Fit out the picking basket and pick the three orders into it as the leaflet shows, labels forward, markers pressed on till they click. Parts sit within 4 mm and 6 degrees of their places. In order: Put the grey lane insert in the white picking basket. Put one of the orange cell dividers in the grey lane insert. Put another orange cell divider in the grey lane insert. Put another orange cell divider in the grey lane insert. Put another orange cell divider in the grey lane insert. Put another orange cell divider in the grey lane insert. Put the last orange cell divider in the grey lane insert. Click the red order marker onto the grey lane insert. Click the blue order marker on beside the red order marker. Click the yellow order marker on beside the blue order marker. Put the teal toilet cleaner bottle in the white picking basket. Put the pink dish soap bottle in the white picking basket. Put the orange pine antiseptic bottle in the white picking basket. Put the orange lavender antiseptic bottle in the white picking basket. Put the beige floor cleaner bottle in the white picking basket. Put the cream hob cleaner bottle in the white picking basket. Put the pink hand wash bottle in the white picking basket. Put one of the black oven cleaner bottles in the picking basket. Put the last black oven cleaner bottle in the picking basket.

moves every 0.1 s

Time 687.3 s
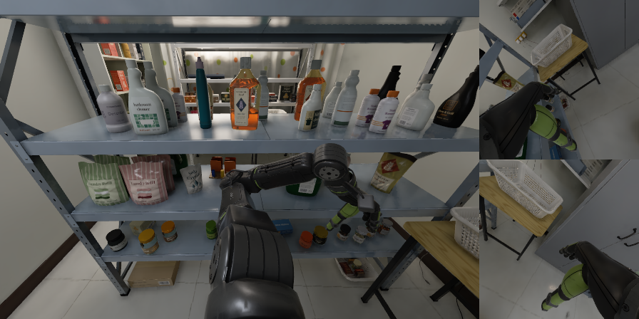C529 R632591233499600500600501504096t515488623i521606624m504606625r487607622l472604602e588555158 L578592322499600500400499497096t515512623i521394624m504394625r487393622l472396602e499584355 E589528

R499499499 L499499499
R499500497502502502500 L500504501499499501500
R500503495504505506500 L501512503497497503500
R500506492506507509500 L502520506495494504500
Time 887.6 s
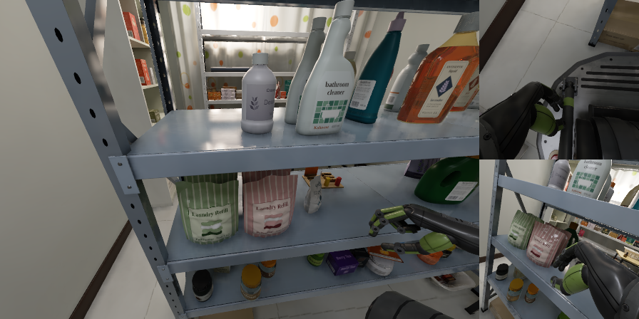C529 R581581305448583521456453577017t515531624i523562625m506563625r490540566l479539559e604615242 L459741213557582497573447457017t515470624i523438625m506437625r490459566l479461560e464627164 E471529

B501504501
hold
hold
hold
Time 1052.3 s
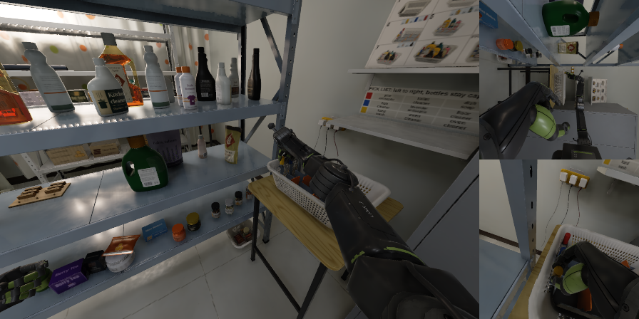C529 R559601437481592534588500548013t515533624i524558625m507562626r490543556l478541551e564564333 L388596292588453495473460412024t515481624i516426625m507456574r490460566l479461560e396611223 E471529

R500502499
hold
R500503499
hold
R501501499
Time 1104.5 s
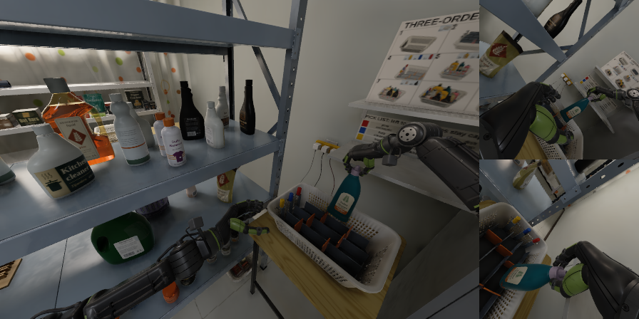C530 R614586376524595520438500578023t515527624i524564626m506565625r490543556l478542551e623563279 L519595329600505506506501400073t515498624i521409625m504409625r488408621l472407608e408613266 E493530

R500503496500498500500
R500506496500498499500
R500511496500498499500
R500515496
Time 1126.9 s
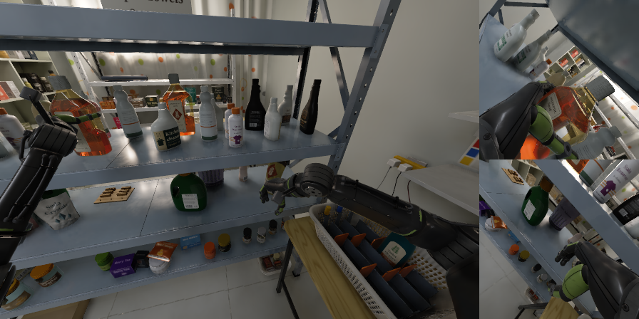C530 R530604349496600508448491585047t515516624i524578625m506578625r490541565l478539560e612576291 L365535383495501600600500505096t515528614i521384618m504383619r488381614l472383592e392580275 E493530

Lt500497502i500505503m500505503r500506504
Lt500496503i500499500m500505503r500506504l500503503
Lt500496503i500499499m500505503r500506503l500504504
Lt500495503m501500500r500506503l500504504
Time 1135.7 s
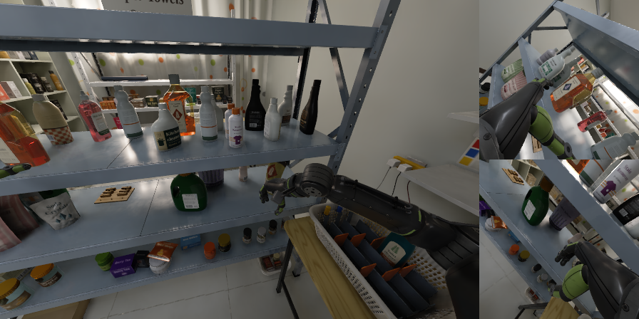C530 R530604349496600508448491585047t515516624i524578625m506578625r490541565l478539560e612576292 L363550325495499600600501505096t515535607i521372609m504371610r488371606l470378588e376592218 E493530

L541515477e511521490
L535512480500500500500e509516492
L526509485
L515505491
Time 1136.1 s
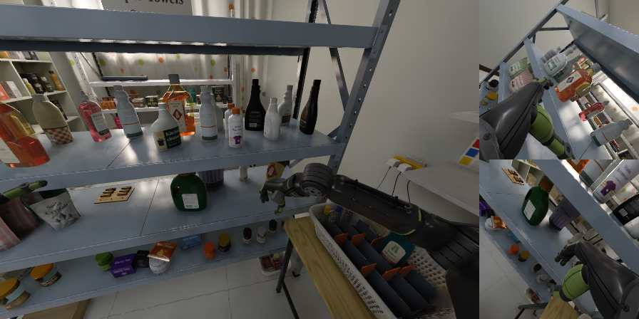C530 R530604349496600508448491585047t515516624i524578625m506578625r490541565l478539560e612576292 L376555318495499600600501505096t515535607i521372609m504371610r488371606l470378588e380599215 E493530

L506502496
hold
hold
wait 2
L501499500
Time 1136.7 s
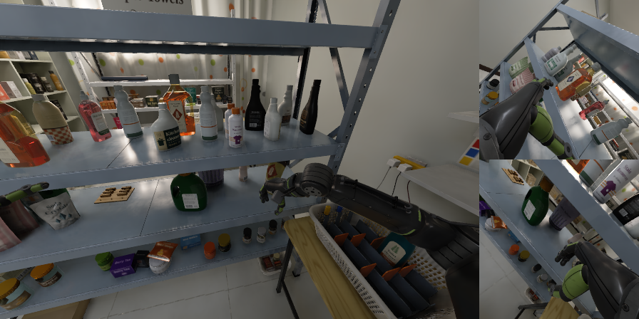C530 R530604349496600508448491585047t515516624i524578625m506578625r490541565l478539560e612576292 L377555317495500600600501505096t515535607i521372609m504371610r488371606l470378588e381600214 E493530

L500500501
hold
hold
hold
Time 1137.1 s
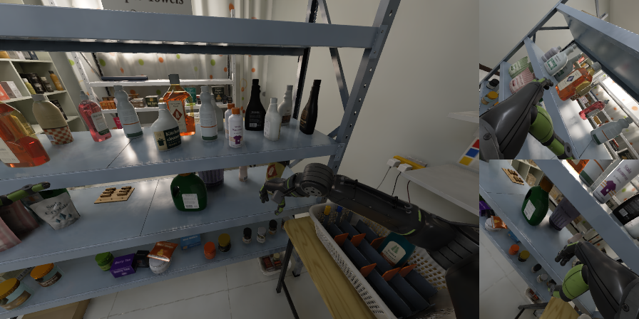C530 R530604349496600508448491585047t515516624i524578625m506578625r490541565l478539560e612576292 L376555318495500600600501505096t515535607i521372609m504371610r488371606l470378588e381600214 E493530

B505502495
B515507484
B526512472
B530514469
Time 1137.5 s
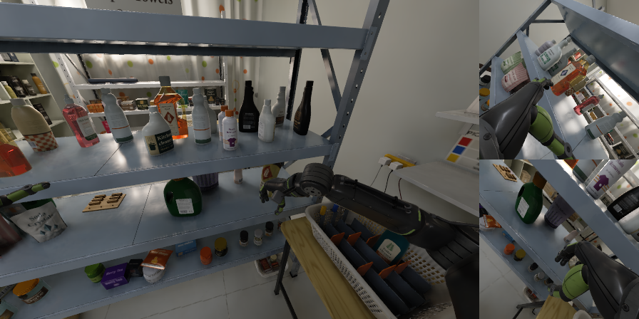C530 R530604350496600509448491585047t515516624i524578625m506578625r490541565l478539560e611576293 L376555318495499600600501505096t515535607i521372609m504371610r488371606l470378588e381600213 E493530

B524511476
B511505489
hold
hold
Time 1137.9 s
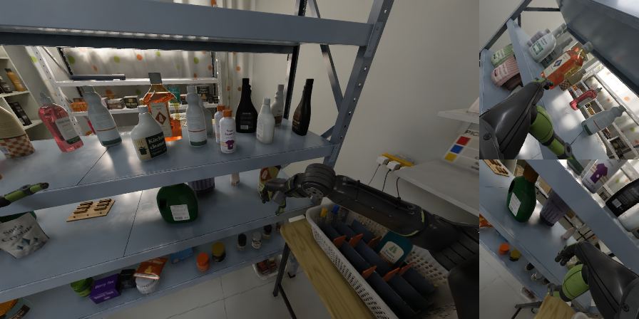C530 R531604348496600508448491585047t515516624i524578625m506578625r490541565l478539560e613576290 L377555316495499600600501505096t515535607i521372609m504371610r488371606l470378588e382600213 E493530

L504497494500500500500
hold
hold
hold
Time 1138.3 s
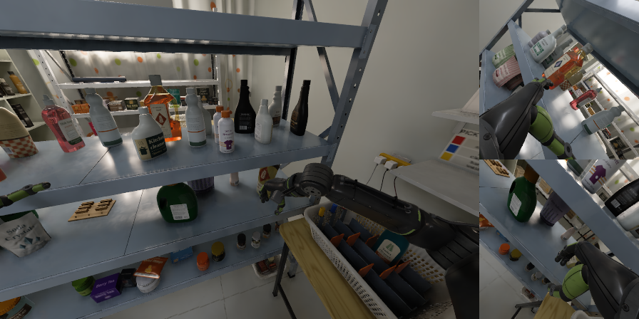C530 R530604349496600508448491585047t515516624i524578625m506578625r490541565l478539560e612576292 L377556318495500600600500505096t515535607i521372609m504371610r488371606l470378588e381600214 E493530

hold
hold
hold
R501499499
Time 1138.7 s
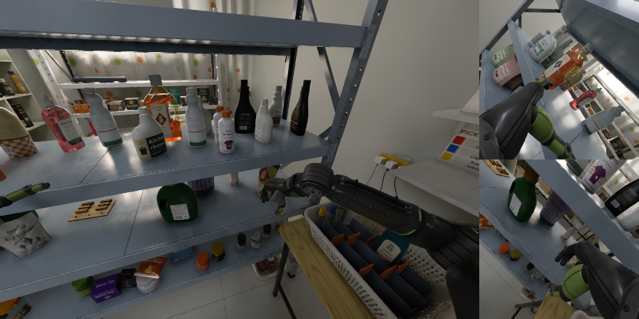C530 R530604349496600508448491585047t515516624i524578625m506578625r490541565l478539560e612576292 L377556318495500600600500505096t515535607i521372609m504371610r488371606l470378588e381600215 E493530

Lt500497503i500503503m500502501r500500501
Lt504491508i500509509m500507506r500504504l500499499
Lt500484512i500516512m500515511r500511510l500504505
Lt499482512i500517511m500517512r499514511l501511511
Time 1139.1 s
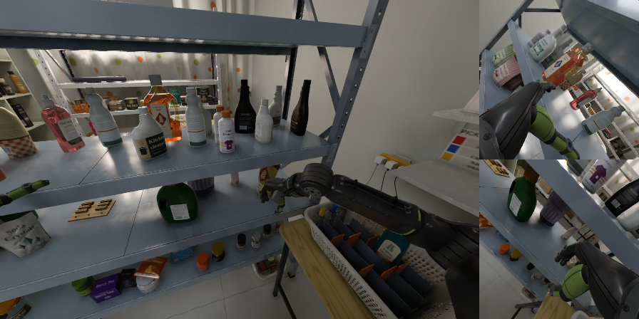C530 R530604349496600508448491585047t515516624i524578625m506578625r490541565l478539560e612576292 L377556318495500600600500505096t516524617i521384619m504381618r488378613l470381590e381600214 E493530

Lt501486508i500513507m500511508r500516511l501515513
Li500507504m500509505r500512507
Lt500496501r500508504l501507505
hold
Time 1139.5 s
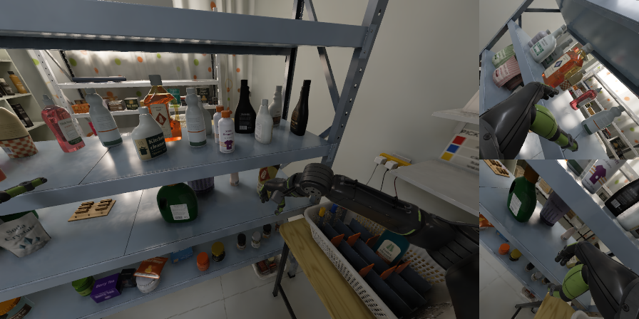C530 R530604349496600508448491585047t515516624i524578625m506578625r490541565l478539560e612576292 L377556318495500600600500505096t516512623i521395624m504393625r487392622l472394601e381600215 E493530

L503497502t498493501i500506501m500509500r500508500l501507504
L510492512t499484502i500512501m500513500r500512500l501509505
L515487521t499490501m500512500r500511500l500509504e491486534
L513484529t500494500i500507499m500506500r500505500l500508504e496491545
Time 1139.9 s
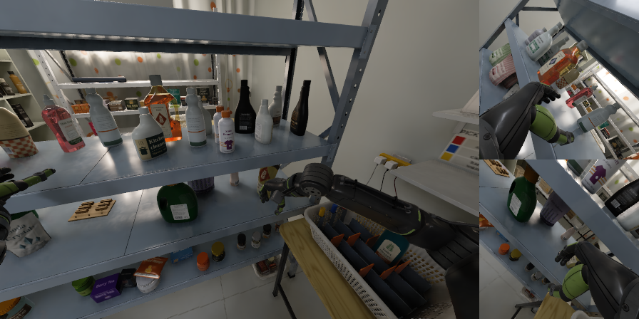C530 R530604349496600508448491585047t515516624i524578625m506578625r490541565l478539560e612576292 L381552325495500600600500505078t515500624i521408626m504406625r487405622l472405607e378596223 E493530

L509484535t500496500i500500499m500505500r500505500l500502501
L499486535500500500500t500498500m500501500r500505500l500502501
L487490533t500487500i500505500m500504500r500504500e504496528
L477495530t500497500i500501500m500501500l500502501e503496518
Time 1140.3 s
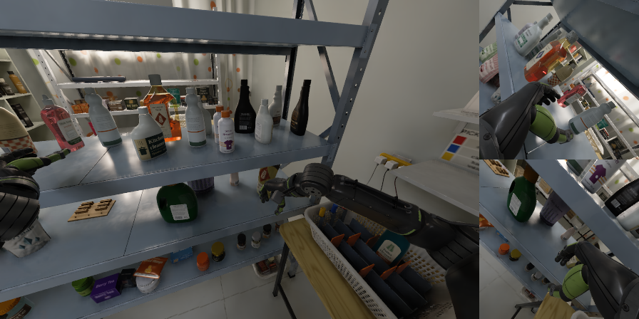C530 R530604349496600508448491585047t515516624i524578625m506578625r490541565l478539560e612576291 L378548341494500600600500506067t515492625i521410626m504409625r488409622l472407608e379594239 E493530

L471497527t500487500i500507500m500505500e502497513
L469499526t500505500i500499500m500501500e502497513
L469499527e503497515
L469499526e504496517
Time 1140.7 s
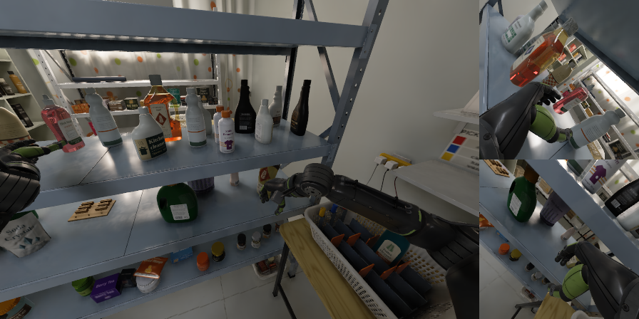C530 R530604349496600508448491585047t515516624i524578625m506578625r490541565l478539560e612576291 L364547353495500600600500505068t515494625i521411626m504411625r488410622l472408608e380592246 E493530

L469499526m500499500e505496518
L469499526e505494520
L469499526
L469500526
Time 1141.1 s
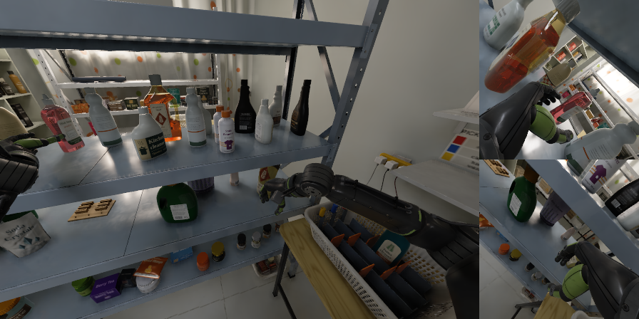C530 R530604349496600508448491585047t515516624i524578625m506578625r490541565l478539560e612576291 L350547366495500600600500505070t515496624i521410626m504410625r488410622l472408608e382589254 E493530

L470499525
L473499522
L478499519
L487500511
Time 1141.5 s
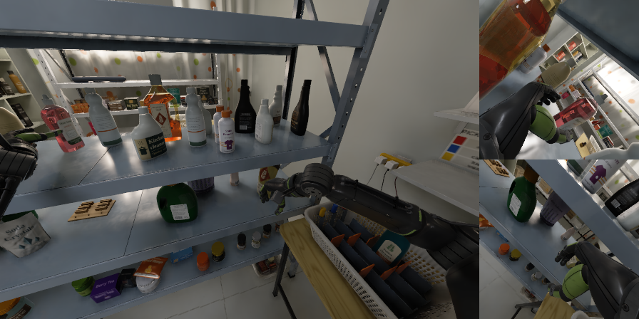C530 R530604349496600508448491585047t515516624i524578625m506578625r490541565l478539560e612576291 L339547375495500600600500505070t515496624i521410626m504410625r488410622l472408608e385584264 E493530

L496500502
hold
hold
L499499509
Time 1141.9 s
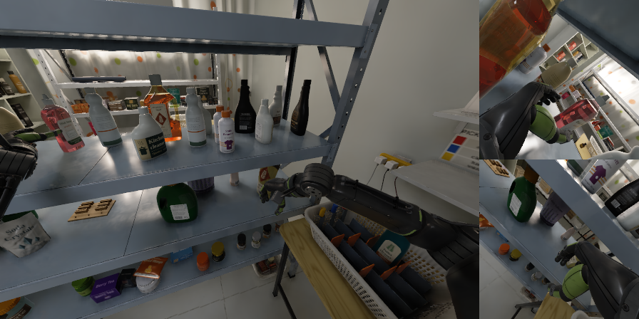C530 R530604349496600508448491585047t515516624i524578625m506578625r490541565l478539560e612576291 L338547376494500600600500506070t515496624i521410626m504410625r488410622l472408608e386584265 E493530

L498499521500499500500
L499499526e515484526
L500499525
L500498522
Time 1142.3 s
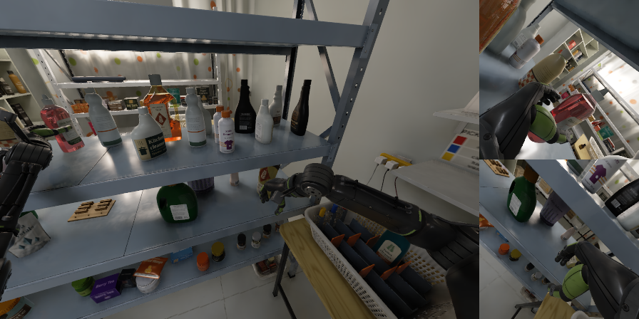C530 R530604349496600508448491585047t515516624i524578625m506578625r490541565l478539560e612576291 L337548387494500600600500506070t515496624i521410626m504410625r488410622l472408608e392578275 E493530

L501498518
L501498509
hold
hold
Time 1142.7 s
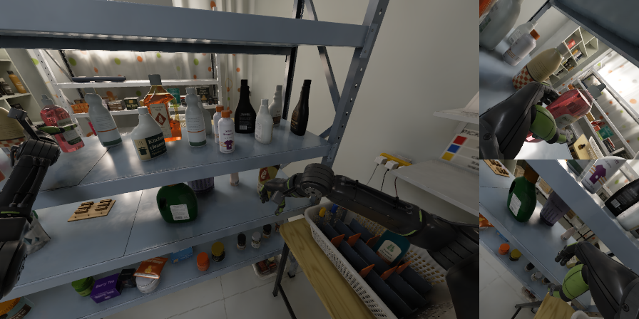C530 R530604348496600508448491585047t515516624i524578625m506578625r490541565l478539560e612576291 L337547391494500600600500506070t515496624i521410626m504410625r488410622l472408608e395573280 E493530

hold
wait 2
Lt500495500i500504500m500505500r500505500l500505501
hold
Li500504500m500505500r500505500l500506500
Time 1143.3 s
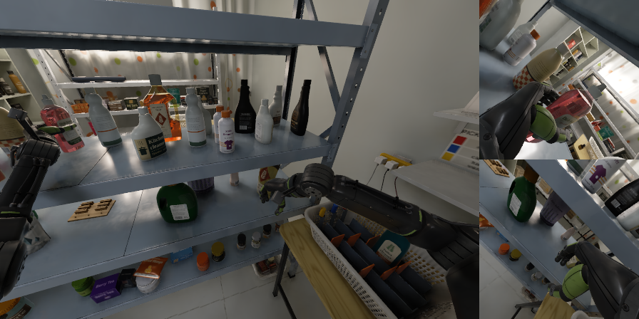C530 R530604348496600508448491585047t515516624i524578625m506578625r490541565l478539560e612576291 L337548391494500600600500506064t515492625i521413626m504414625r488413622l472413609e396573280 E493530

Lt500496500i500504500m500505500r500505500l500505500
Lt500496500i500504500m500505500r500505500l500505500
Lt500496500i500504500m500505500r500505500l500505500
Lt500496500i500505500m500505500r500505500l500505500
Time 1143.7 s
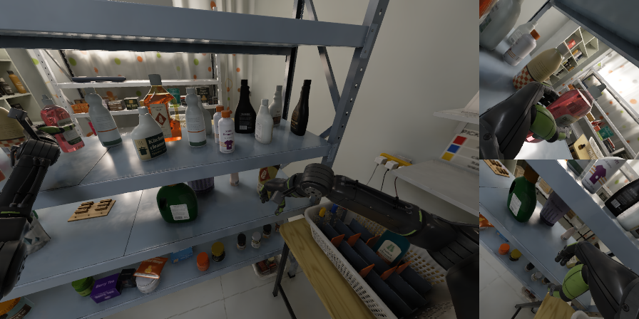C530 R530604348496600508448491585047t515516624i524578625m506578625r490541565l478539560e612576291 L337547391494500600600500506054t515488624i521418626m504420625r488419622l472419609e396573280 E493530

Lt500496500i500505500m500505500r500505500l500505500
Lt500496500i500505500m500505500r500505500l500505500
Lt500496500i500505500m500505500r500505500l500505500
Lt500496500i500506500m499500500r500505500l500505500
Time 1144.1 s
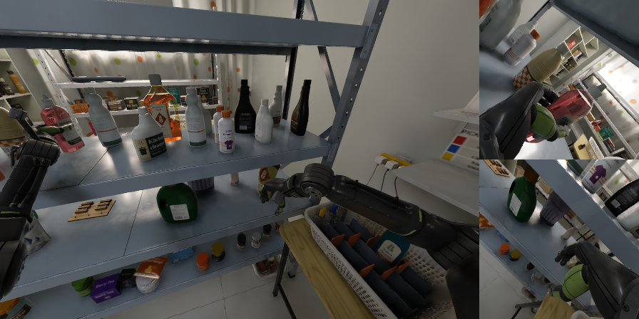C530 R530604348496600508448491585047t515516624i524578625m506578625r490541565l478539560e612576291 L337548391494500600600500506045t515484625i521424626m504425625r488425622l472425609e396573280 E493530

Lt500501500i500506500m500499500r500501500l500505500
Lt500495499i500502499m500502499r500501500l501500500
Lt501483497i500507498m500505499r500502499l500501500
Lt502472493i500511497m500508498r500504499
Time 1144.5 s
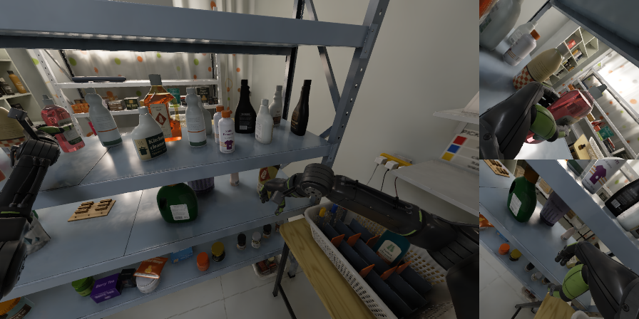C530 R530604348496600508448491585047t515516624i524578625m506578625r490541565l478539560e612576291 L337548391494500600600500506042t515484624i521426625m504426625r488426622l473427609e396573280 E493530

Lt502470492i500514497m500508498
Lt502470492i500515497m500509498l500502500
Lt502471493
L502496498
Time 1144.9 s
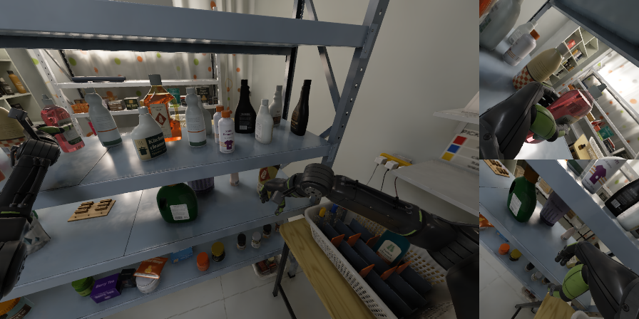C530 R530604348496600508448491585047t515516624i524578625m506578625r490541565l478539560e612576291 L337548391494500600600500506040t515482624i521427625m504427625r487426621l472427609e396573280 E493530

L502491498i499515497
L502486498
L503483498
L503486497
